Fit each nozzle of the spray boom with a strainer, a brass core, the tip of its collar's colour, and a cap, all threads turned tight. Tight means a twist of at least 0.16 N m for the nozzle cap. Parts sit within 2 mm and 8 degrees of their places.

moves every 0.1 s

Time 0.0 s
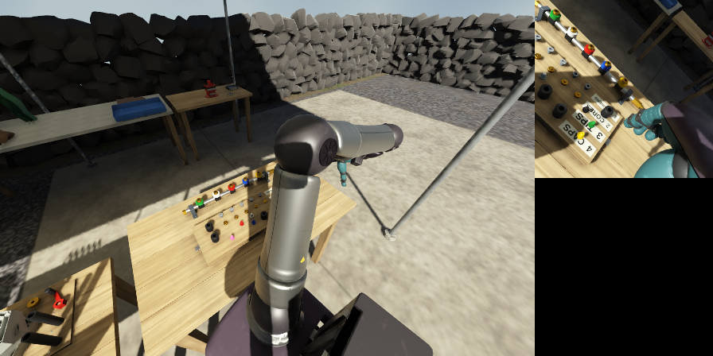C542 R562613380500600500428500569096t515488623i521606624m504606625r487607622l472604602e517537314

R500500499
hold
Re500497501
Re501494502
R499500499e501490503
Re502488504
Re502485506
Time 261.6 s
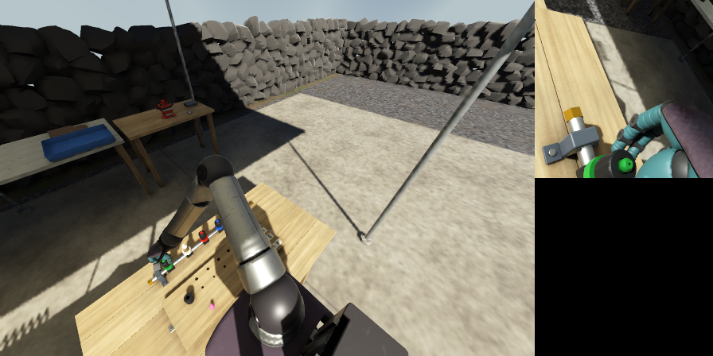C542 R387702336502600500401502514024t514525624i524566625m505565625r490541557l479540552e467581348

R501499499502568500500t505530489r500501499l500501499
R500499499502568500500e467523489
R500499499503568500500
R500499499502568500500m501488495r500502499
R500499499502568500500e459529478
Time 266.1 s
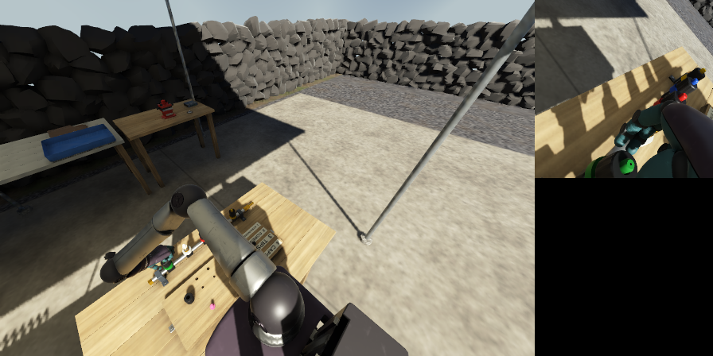C542 R387702336502600501527499596043t515518624i524576625m506576625r490540566l479539560e445600338

R502499499499433500500e531471520
R502499499499434500500
R502498499498434500500
R502499499498433500500e542480523
R502499499498433500500
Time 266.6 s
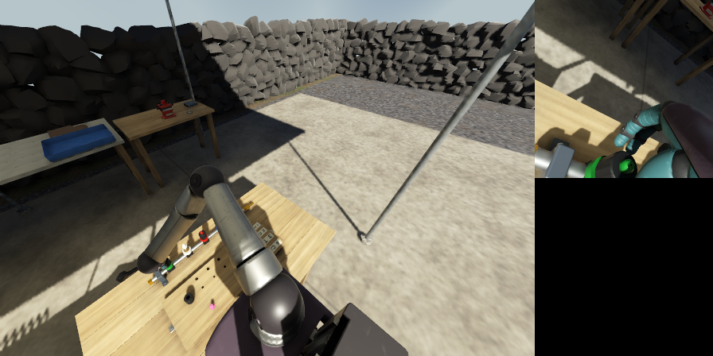C542 R387702336503600501434501575043t515518624i524576625m506576625r490540566l479539560e459588346

R502499500498433500500
R502498500498433501500
R501499501498434501500
R500498501498434501500
R499497501498433501500
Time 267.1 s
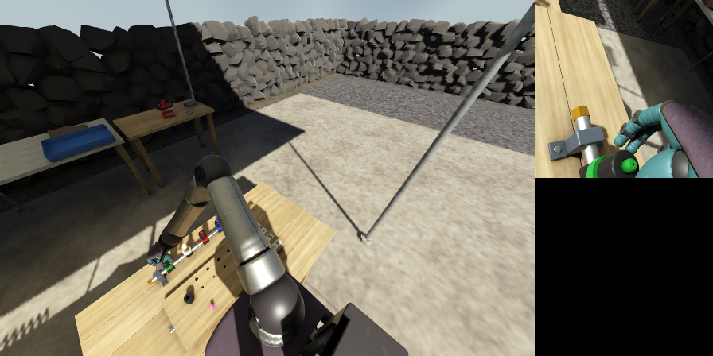C542 R387702335502600501401503486043t515518624i524576625m506576625r490540566l479539560e465579346

R500496501498433501500
R501498502498433500500e472517489
R502499502498434499500
R501499501499434499500
R501499501499434499500
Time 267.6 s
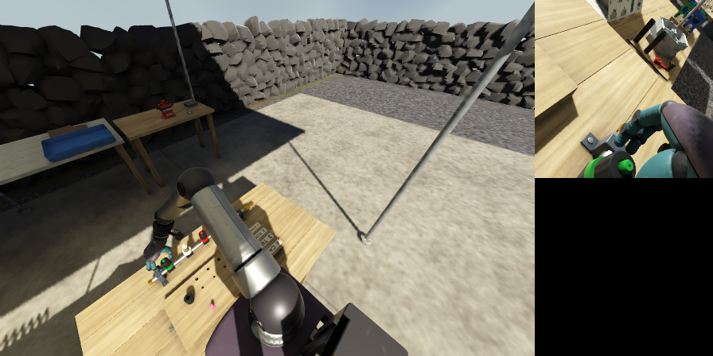C542 R387702336501600501457502410043t515518624i524576625m506576625r490540566l479539560e454586341

R501499501499435499500
R501499501499444499500
R501499500499456499500
R500499499499474499500
hold
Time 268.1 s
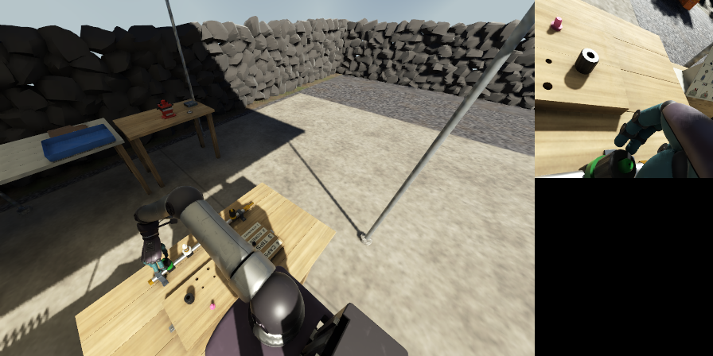C542 R387702336502600501523500403043t515518624i524576625m506576625r490540566l479539560e443599336

R501499500500496500500
R501499500500499500500
hold
hold
Rt500504500i500495500m500495500
R501500500
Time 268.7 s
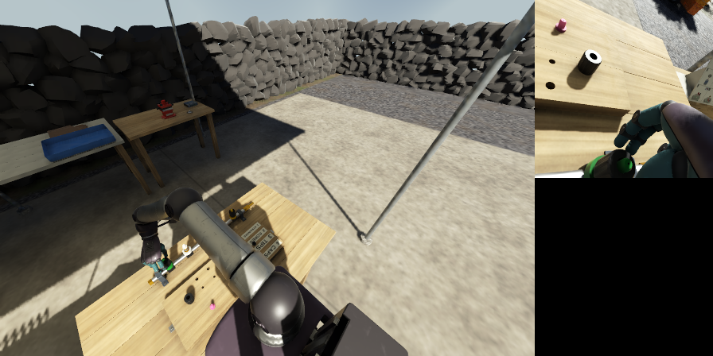C542 R387702336502600501525500403039t515519624i524574626m506574625r490540566l479539560e443600335

R501500500500503500500t500504500i500495500m500495500
R502500500500508500500t500504500i500495500m500495500
R502500500500518501500i500495500m500495500e508489505
R502499500501529501500t500504500i500495500m500495500
R502499500501544501500t500499500i500499500m500495500
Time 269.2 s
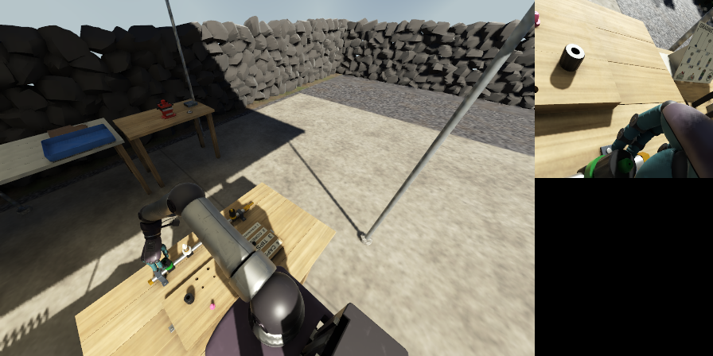C542 R387702336502600501502501400028t515523624i524567626m506567626r490540566l479539560e445597336

R501499500501556501500t500501500i500499500m500499500
R501499501501564501500t501512497i499493498m500495498r500500499l500500499
R502499501501567501500t503525493i498488496m499491495r500500497l501500497
R502499500501569501500t505532489i498484495m499486494
R502498500501569501500r500500497
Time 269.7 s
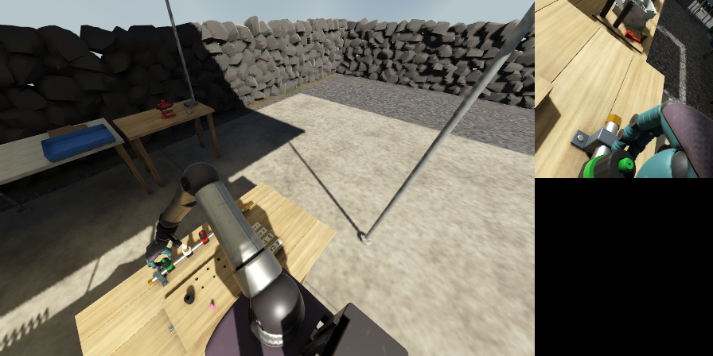C542 R387703336502600501420502440025t514525624i524565625m506564624r490540563l479539557e457582342

R502498499501568501500t505531489r500500497l501500498
R503499499501566500500i497485495l500500498
R503499498501566500500t506531489r500500497l500500498e523515523
R502499498501567500500r500500497l500500498
R501499498501568500500e491524506
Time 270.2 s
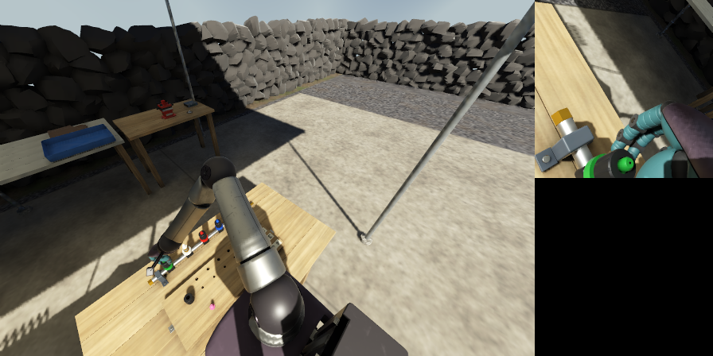C542 R387703336502600500406502533024t513525624i524566625m505564625r491540559l479539554e468583349

R501499498502568500500i497484495r499501498l500501498
R501499498502568500500e464521485
R500499498502568500500
R500499498502568500500t507531489r500501499l500501498
R500499498502568500500e460529477
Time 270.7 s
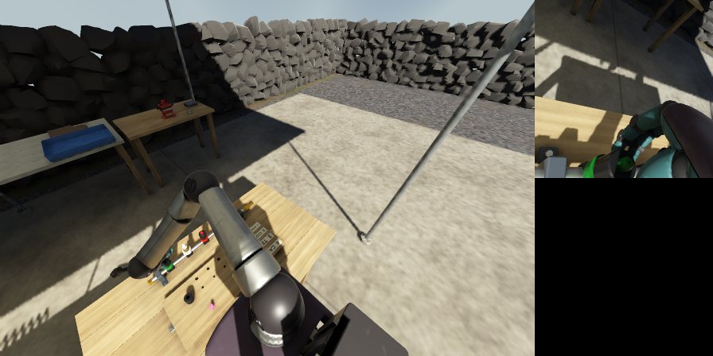C542 R387703337502600500477501597024t513525624i524566625m505564625r490541557l478541552e455591344

R499499498502568500500
R499499498502568500500r500501499l500501499
R499499499502569500500
R499499499502569500500
R499499499501569500500
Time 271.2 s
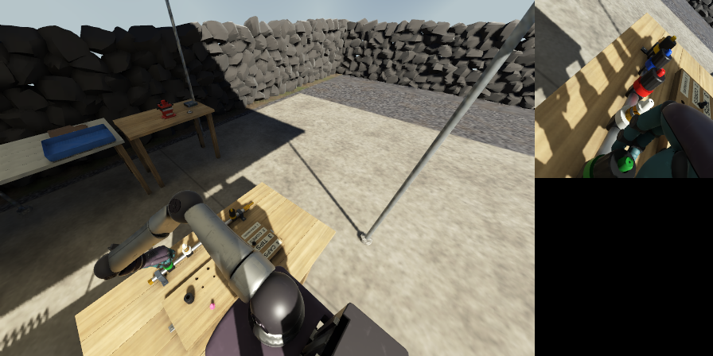C542 R388702336502600501570498571024t513526624i524566626m505565625r490542556l478542551e442604336

R499499500501568500500
R499499500501568501500
R499499501501568501500
R500499501502569501500
R500499501501569500500t507529489i497482493r500501500
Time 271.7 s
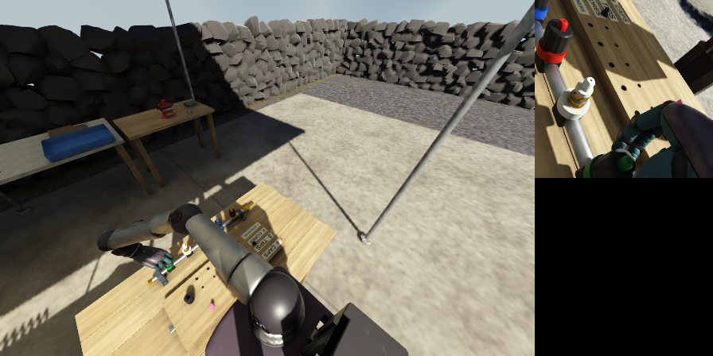C542 R388702336502600501598499480024t514526624i524567626m505565625r490542556l478542550e440618334

R500499502501569500500
R501499502501569500500
R501499502501569501500e543510540
R501499501501568501500
R501498501500557501500
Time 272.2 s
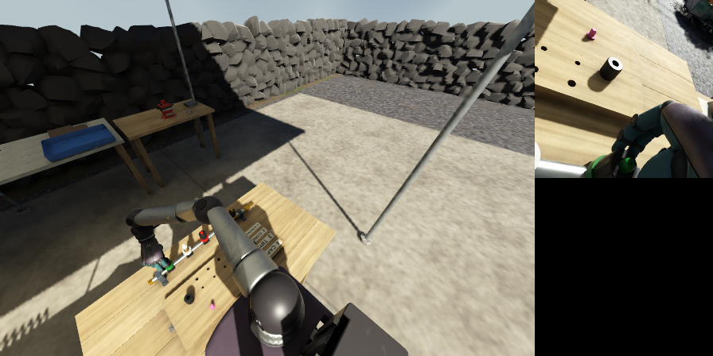C542 R388703336502600501538500407024t508526623i524565625m506566625r490543556l478542550e453623347

R501499500500487500500t513530490i498484495m500486494
Rt517530489
Rt518530489m500483493
R502499500t513531489m500487495
hold
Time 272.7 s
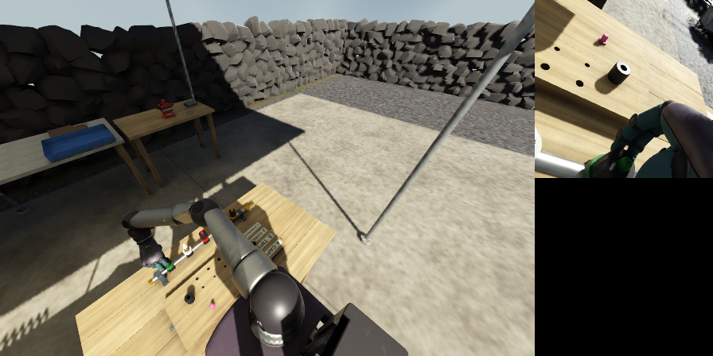C542 R388703336502600501556500417024t515525624i525566625m506564625r490543556l478542550e451623345

hold
R503499501500503500500
R503499501500506500500
R503499501500507500500e503499503
R503500501500506500500
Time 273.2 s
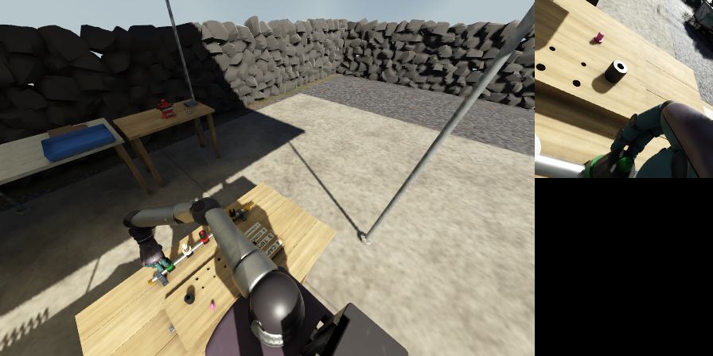C542 R388703335502600501552500414024t513525624i525565625m506564625r490543556l478542550e452623345

hold
Ri496483494m499487494
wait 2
Rt513531488
Rt512528490i497485495m500488495
R502499500t506513497i499493498m500495498
R502498500t500499500i500501500m500501500
Rt500498500i500503500m500503500
Rt500496500i500505500m500505500
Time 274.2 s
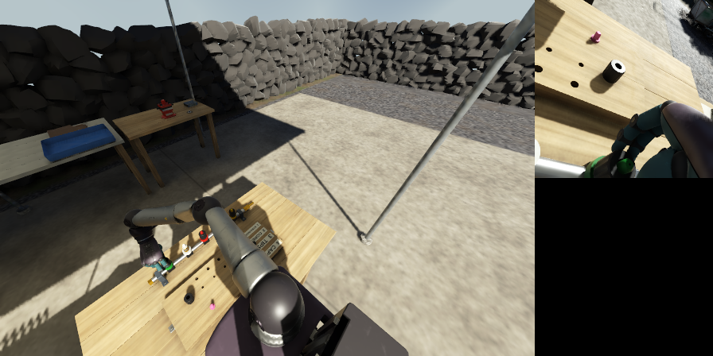C542 R388702335503600501550500413028t511523624i524567625m505566625r490543556l478542550e452622346

R502497501t502490500i500513500m500513500r500498502l500499501
R501495501t504490500i500510500r500497504l501498505
R501492500500493500500t503494500m501508500r500498506l500498504
R501490500500482500500t502499500l501498506
R502488498500465500500t501502500r500500503
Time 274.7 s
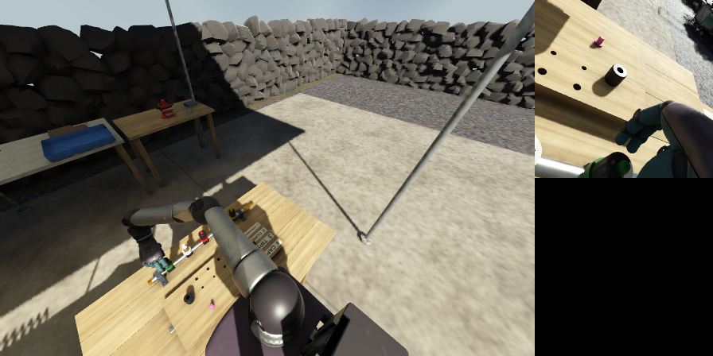C542 R387700336502600501556500417049t515513624i524578625m506578625r490540561l478540555e450621345

R504485497499450500500r500500502l501500504
R506483495499439499500r500500502l500500502
R508482492499435499500r500500502l500500502
R511484489499433499500r500500502e489462486
R515488488499433498500r500500502e496456490
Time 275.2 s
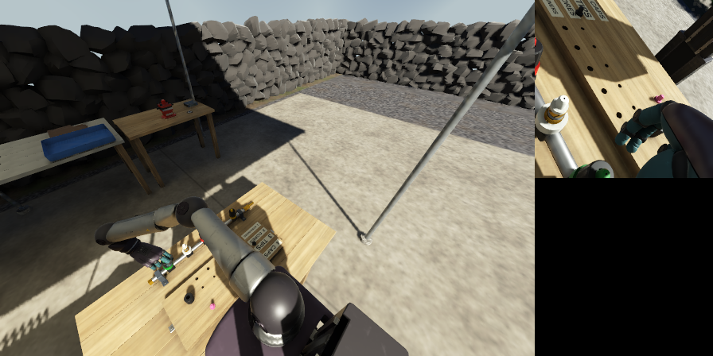C542 R390694333501600501599499487048t515515624i524578625m506578625r490540565l479539559e443612338

R517492486499433498500
R518497485499434498500
R518499485499434499500
R518501485499434499500
R518502484499433499500
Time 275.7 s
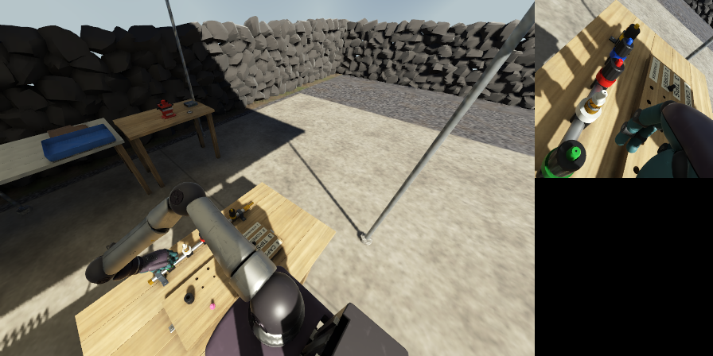C542 R396693328501600502566498575048t515515624i524578625m506578625r490540566l479539560e446595337

R518503484498433498500e521472509
R518503484498434498500
R518503484498434499500
R518502484499434499500
R518503483499433499500e536476515
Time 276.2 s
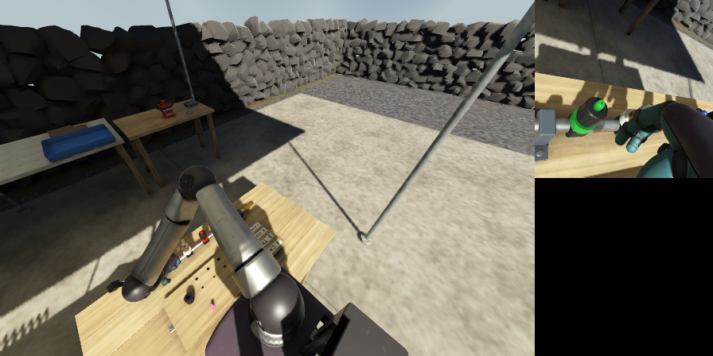C542 R403694321502600501473499596048t515515624i524578625m506578625r490540566l479539560e456583341

R518503483498433499500e541480518
R518503484498434500500e545483520
R518502484498434500500e546485518
R518503484498434500500e544487516
R518503485498433500500e539490512
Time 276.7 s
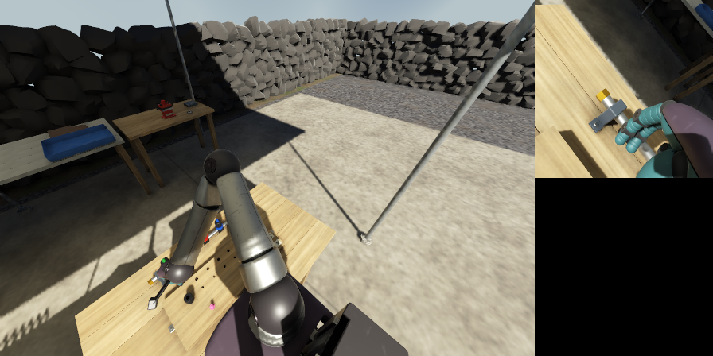C542 R409696314503600502405502531048t515515624i524578625m506578625r490540566l479539560e473575348

R518503485498433500500e530493509
R517504487498433499500e519498507
R517505487498434499500e507504505
R515506487498434500500e496510504
R515508488498434499500e486515503
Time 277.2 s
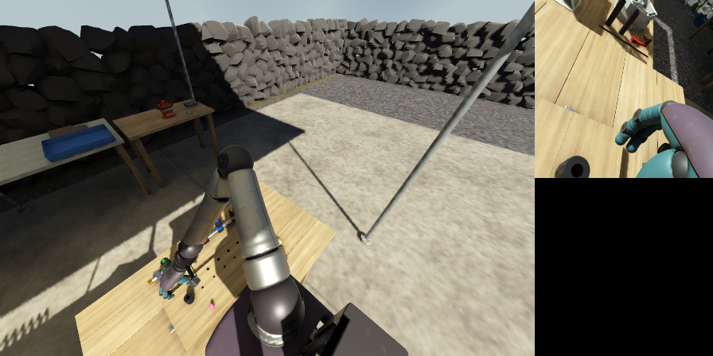C542 R416698307502600502422503438048t515515624i524578625m506578625r490540566l479539560e480574351

R513511489498434499500e474521501
R511514491498434499500
R508515493498442499500
R505515495499453499500
R502512497499469499500
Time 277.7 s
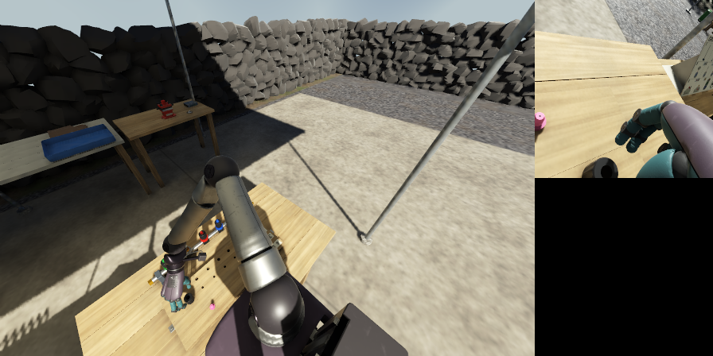C542 R421704303502600501501501400048t515515624i524578625m506578625r490540566l479539560e469584350

R501509498500484499500
R501505500
R501502500
hold
hold
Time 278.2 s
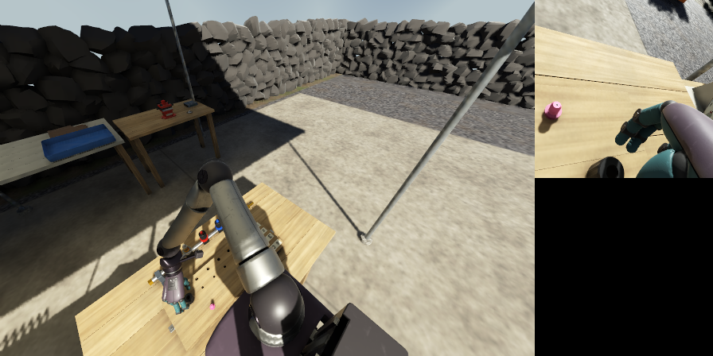C542 R422706303502600502515501401048t515515624i524578625m506578625r490540566l479539560e465586349

R501507500t500505500i500495500m500495500
R501513501
R501515501i500495500m500495500
R500511501t500504500i500495500m500495500
R501506500i500495500m500495500
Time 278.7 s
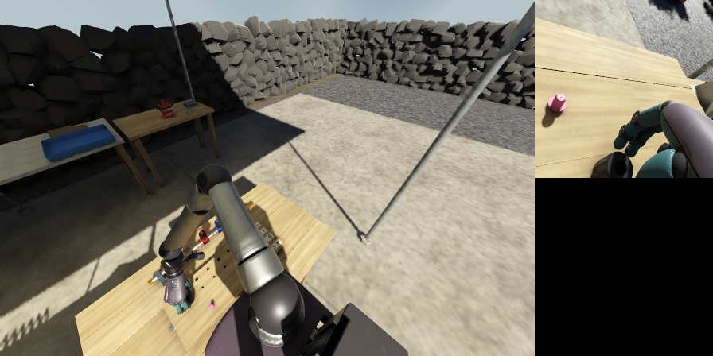C542 R421711303503600501515501401035t515521624i524571625m506572625r490540566l479539560e463590350

Rt500503500i500495500m500495500
Rt500503500i500495500m500495500
R501499500t500503500i500495500m500495500
R501495500t500499500i500495500m500495500
R501489500500499500500t500503499i500499499m500499499
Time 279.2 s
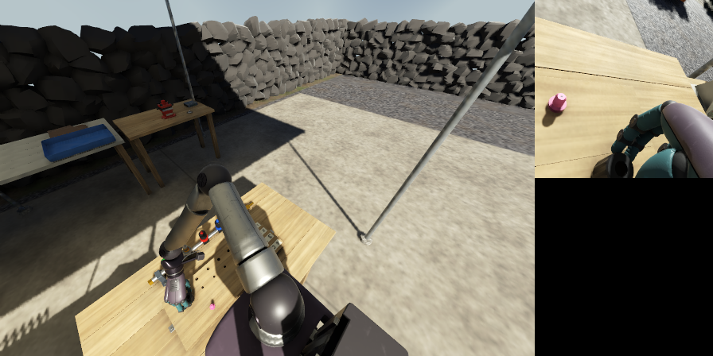C542 R421711303503600502515501401029t515521624i524565626m506565626r490540566l479539560e463590350

R500482502500498500500t501511498i499497499m500497498r500500498l500500498
R499476505500496500500t501519496i499495498m500495497r500500497l501500497
R495471515500494500500t501518496i499493498m500493497
R491469526500492500500i499491497m499492497r500500497l501501497
R487471539499491500500r500500497
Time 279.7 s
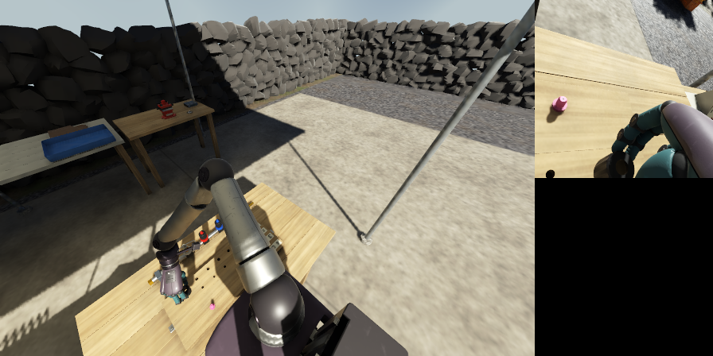C542 R419700309502600502522501403027t515524624i524566625m506566625r490540562l479539556e466584349

R484474547499490500500i499491498l500500498
R483477553500490500500r500500497l500500498
R482479554500490500500
R481480554500490500500r500501497l500501498
R481480554500490500500
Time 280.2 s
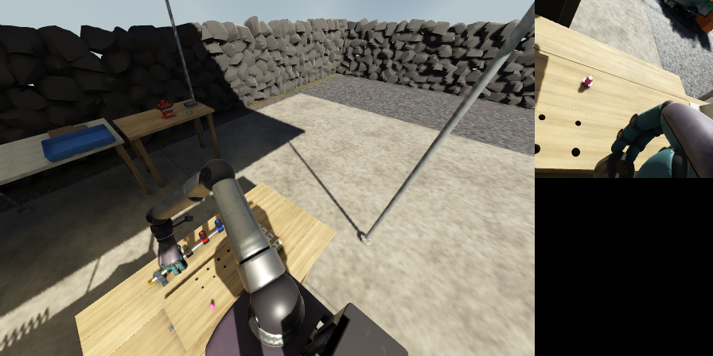C542 R411691332502600501536500407026t515524624i524566625m506566625r491540558l479540553e467585350

R481482555500490500500
R482486554500490500500t501517496r499501498l500501498
R485498545501491500500
R489510534501493499500
R494516520r500502499
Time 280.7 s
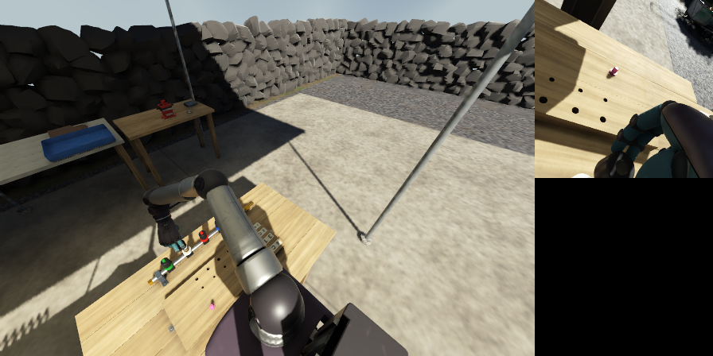C542 R404689351502600501548500412026t515524624i524566625m506566625r490542556l478541551e461594349

R498516510
R500510503
hold
hold
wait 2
R502501501
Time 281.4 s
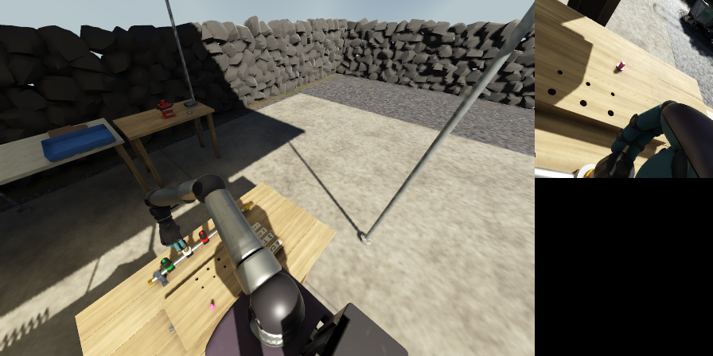C542 R404692353503600502549500413026t515524624i524566625m506566625r490543556l478541551e458599349

R502502502
R502504502
R502505501
R502506500
R501506499
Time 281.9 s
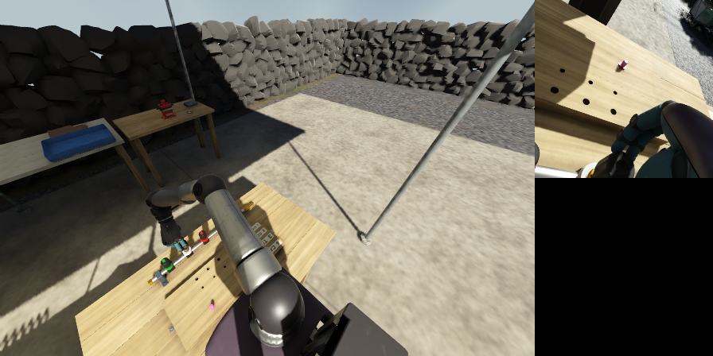C542 R404694353503600502549500413026t515524624i524566625m506566625r490543556l478541551e458600349

R501507499
R501507499500500501500
R501507500
R501506500
R501506500
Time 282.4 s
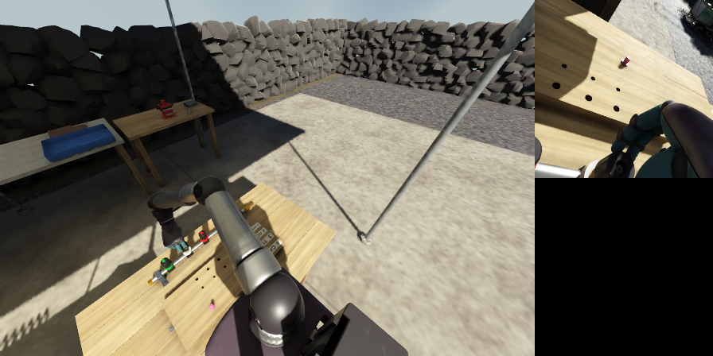C542 R404698353502600501549500413026t515524624i524566625m506566625r490543556l478541551e458602349

R501506499
R501507499
R501506499
R501505500i498491497m501493498
hold
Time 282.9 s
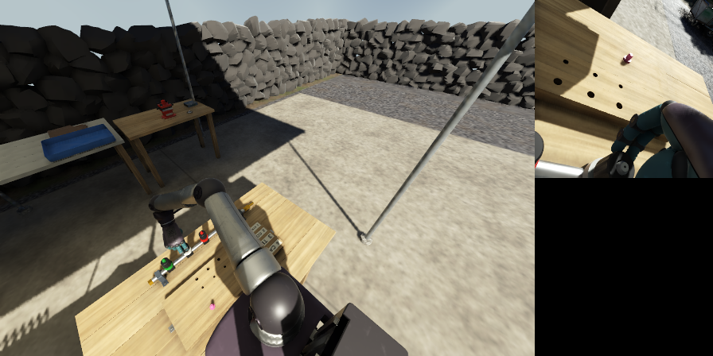C542 R404700353502600501549500413026t515524624i524566625m506566625r490543556l478541551e457604349

R502501500
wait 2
R502502500
Rt503525492i498486496m499489496
R502502500500503500500t503529490i498484495m499486495
R502502500500508500500t503530490i498483495
R502502500500518500500m499486495
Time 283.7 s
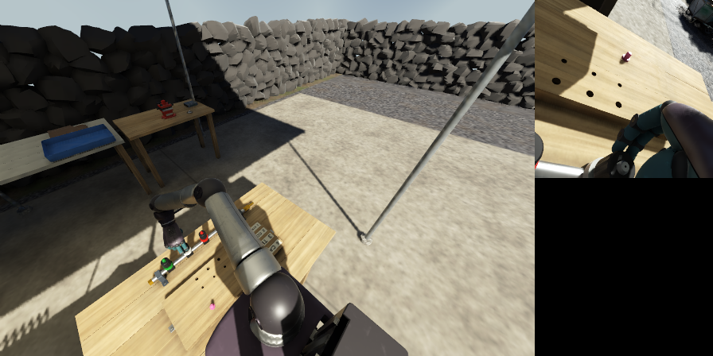C542 R404701353502600501546500411025t515525624i524566625m506566625r490543556l478541551e458604350

R502502499501529500500
R501502499501544501500
R501502499501557501500t505531489
R501502499501565501500
R501502499501569501500
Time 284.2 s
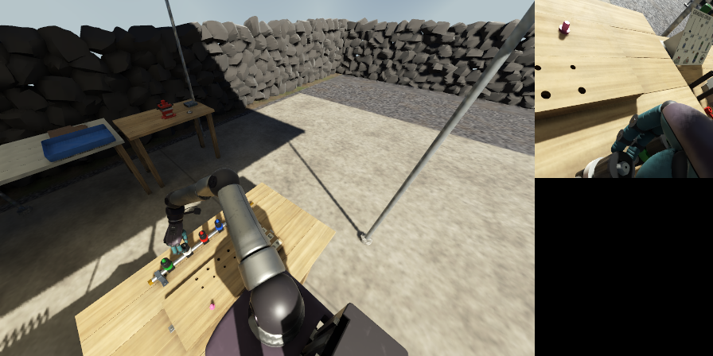C542 R403701353502600502484502401025t515525624i524565625m506565625r490543556l478541551e470597356

R501502499501570501500
R501502499501570502500
R501502499501570502500
R501502499501569501500
R501502499501569501500
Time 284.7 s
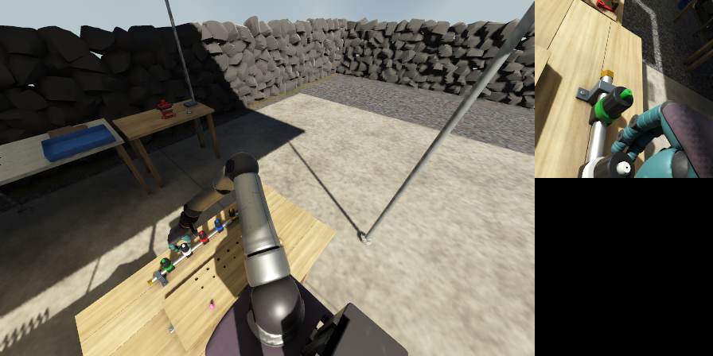C542 R403701353502600501408502461025t515524624i524565625m505565625r490543556l478541551e484583356

R501503499502569501500
R501503499502570501500e468478475
R501502499502570500500e458485472
R501502500502570500500
R502502500502569500500
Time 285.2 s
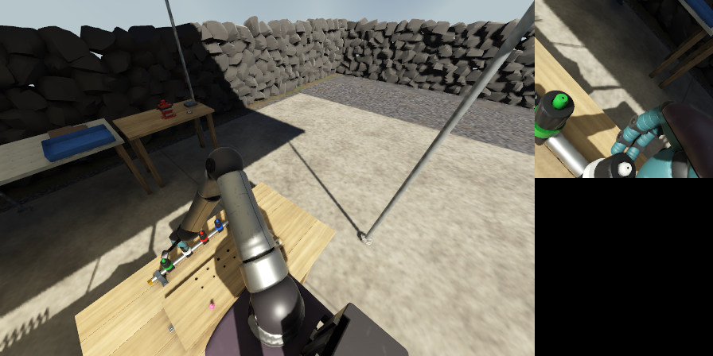C542 R402700353502600500418501558025t514524624i524563625m505565625r490543556l478541551e472573346

R502502500503569500500e453508475
R502502499502569500500
R502503499502570500500
R502503499502570500500
R502503499501569500500
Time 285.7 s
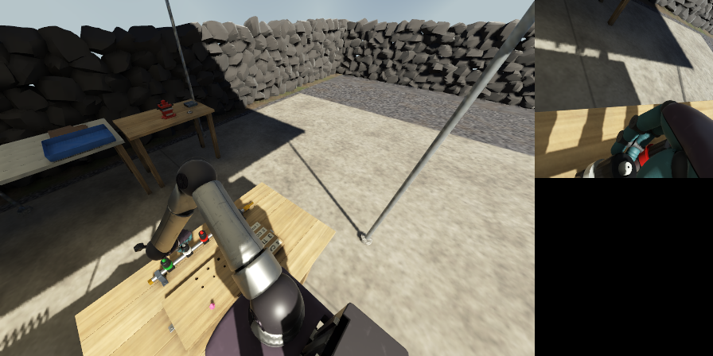C542 R402700354501600501505498600025t513524624i524563625m505565625r490543556l478541551e455579338

R502503499501569500500
R502503498501569500500t508532488i498487495
R502503498501569500500
R502502498501569500500
R502502499501569501500t507530489i497485495m500485494
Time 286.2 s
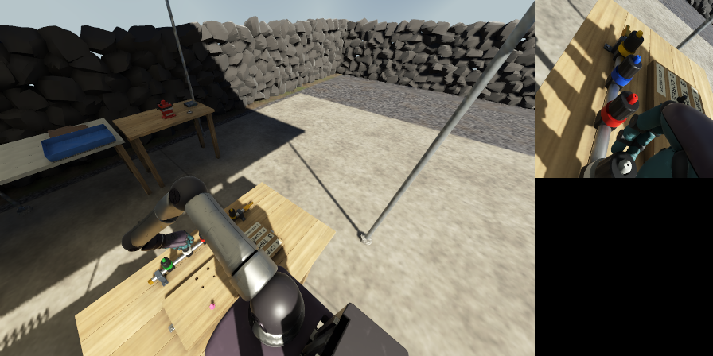C542 R403701354502600502587498549025t515526624i524565625m505567625r490543556l478541551e447593338

R502502499501569501500
R502502499501570501500
R502502499501570501500
R502502499500569501500
R502502499501569501500e534520531
